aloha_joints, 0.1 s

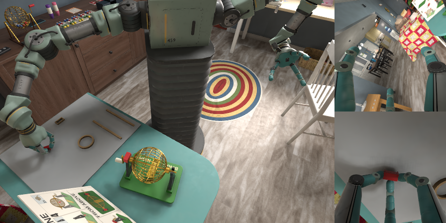R joints 72 73 -102 64 -103 73 61, 403 -638 835, 0 -1 -100, 3 100 -2, 19, tips 0 -24 146, 16 17 145, -5 3 138. L joints -13 119 -72 135 57 98 19, 322 441 1102, 97 -24 -7, -25 -88 -41, 142, tips 0 82 147, 71 -41 147, -71 -41 147. Torso joints 422. Base. Camera 912 -166 1591, -66 9 -74, 12 99 1
[-0.228, 2.081, -1.251, 2.356, 0.996, 1.717, 0.333, 1.00, 0.000, 0.082, 0.147, 0.071, -0.041, 0.147, -0.071, -0.041, 0.147, 1.258, 1.281, -1.774, 1.118, -1.792, 1.271, 1.069, 0.13, 0.000, -0.024, 0.146, 0.016, 0.017, 0.145, -0.005, 0.003, 0.138, 0.422, 0.000, 0.000, 0.000]

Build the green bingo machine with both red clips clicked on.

[-0.228, 2.081, -1.251, 2.356, 0.996, 1.717, 0.333, 1.00, 0.000, 0.082, 0.147, 0.071, -0.041, 0.147, -0.071, -0.041, 0.147, 1.303, 1.306, -1.773, 1.153, -1.828, 1.322, 1.067, 0.03, 0.000, -0.009, 0.140, 0.006, -0.002, 0.138, -0.004, 0.002, 0.138, 0.422, 0.000, 0.000, 0.000]
